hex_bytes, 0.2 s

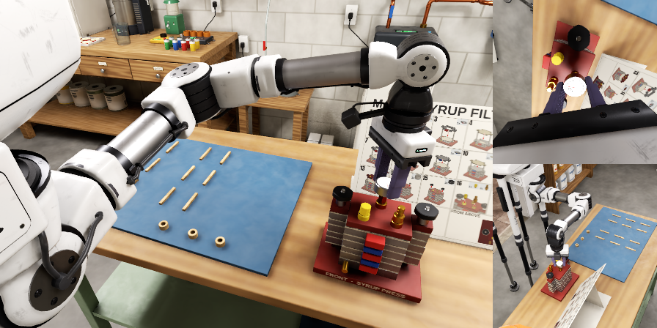R 244 370 460, 0 100 0, -15 0 99, 39. Base. Camera 567, -2 57 82, 100 3 0

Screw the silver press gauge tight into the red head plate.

800800800801802989C44800800800
